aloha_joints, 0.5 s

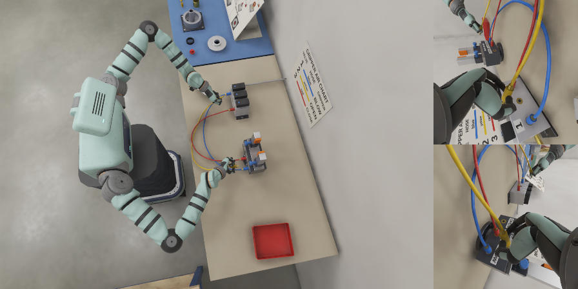R joints 60 68 -57 111 55 -40 -11, 585 -192 96, 73 -16 -67, 22 98 0, 5, tips 15 26 90, 15 50 92, 5 38 53. L joints 108 71 -123 110 -2 -18 61, 583 205 95, 71 15 -69, -21 98 0, 5, tips 15 -26 90, 15 -50 92, 6 -38 53. Torso joints 232. Base. Camera 445 -431 1227, 6 31 -95, 98 -18 0
[1.890, 1.231, -2.140, 1.924, -0.037, -0.307, 1.058, 0.06, 0.015, -0.026, 0.090, 0.015, -0.050, 0.092, 0.006, -0.038, 0.053, 1.040, 1.192, -0.998, 1.942, 0.968, -0.696, -0.184, 0.06, 0.015, 0.026, 0.090, 0.015, 0.050, 0.092, 0.005, 0.038, 0.053, 0.232, 0.000, 0.000, 0.000]

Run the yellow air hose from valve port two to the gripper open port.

[1.734, 1.272, -1.948, 1.777, -0.278, 0.039, 0.919, 0.00, 0.015, -0.032, 0.088, 0.016, -0.043, 0.089, 0.006, -0.037, 0.053, 1.195, 1.021, -1.116, 1.808, 1.125, -0.619, -0.435, 0.00, 0.016, 0.032, 0.088, 0.016, 0.044, 0.089, 0.005, 0.038, 0.053, 0.232, 0.000, 0.000, 0.000]
